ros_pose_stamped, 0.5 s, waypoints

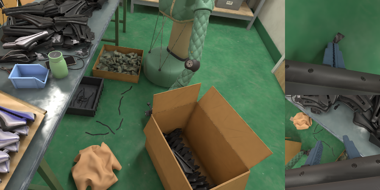R 599 -142 1038, 60 5 -80, 8 -100 0, 50. L 566 361 16, -20 -54 -82, -94 34 0, 2. Camera 1424 1138 1506, -47 -49 -73, -78 61 9
right_pose: {position: {x: 0.5986, y: -0.1422, z: 1.0380}, orientation: {x: -0.947, y: -0.039, z: -0.317, w: 0.013}}
right_gripper: {position: 0.0497}
left_pose: {position: {x: 0.5659, y: 0.3610, z: 0.0162}, orientation: {x: 0.545, y: -0.782, z: 0.174, w: 0.246}}
left_gripper: {position: 0.0019}

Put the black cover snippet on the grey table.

right_pose: {position: {x: 0.5987, y: -0.1416, z: 1.0380}, orientation: {x: -0.947, y: -0.039, z: -0.318, w: 0.013}}
left_pose: {position: {x: 0.5928, y: 0.2935, z: 0.1955}, orientation: {x: 0.621, y: -0.733, z: 0.176, w: 0.215}}
left_gripper: {position: 0.0001}
